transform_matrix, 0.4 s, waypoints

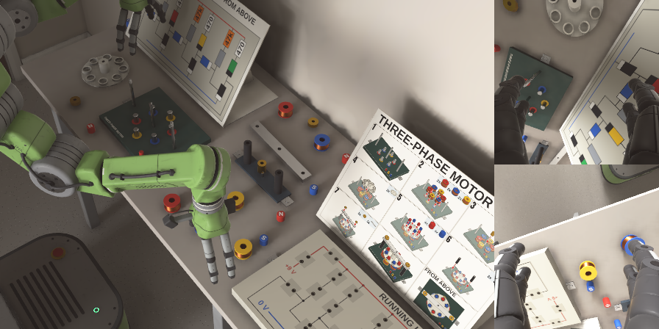R 331 -506 881, 0 0 -100, 29 96 0, 126, tips 18 -74 147, 18 74 147, -18 74 147, -18 -74 147. L 541 103 964, 0 0 -100, 89 46 0, 126, tips 18 74 147, 18 -74 147, -18 -74 147, -18 74 147. Base. Camera -66 -1147 2005, 40 52 -75, 80 -60 0
right matrix: -0.957 0.290 0.000 0.331 0.290 0.957 0.001 -0.506 0.000 0.001 -1.000 0.881; gripper: 0.126; thumb: 0.018 -0.074 0.147; index: 0.018 0.074 0.147; middle: -0.018 0.074 0.147; ring: -0.018 -0.074 0.147
left matrix: -0.455 0.890 0.000 0.541 0.890 0.455 0.000 0.103 0.000 0.000 -1.000 0.964; gripper: 0.126; thumb: 0.018 0.074 0.147; index: 0.018 -0.074 0.147; middle: -0.018 -0.074 0.147; ring: -0.018 0.074 0.147
base: 0.000 0.000 0.000

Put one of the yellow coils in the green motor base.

right matrix: -0.957 0.290 0.001 0.330 0.290 0.957 -0.001 -0.506 -0.001 0.000 -1.000 0.857
left matrix: -0.455 0.890 0.000 0.540 0.890 0.455 -0.001 0.104 -0.001 0.000 -1.000 0.940
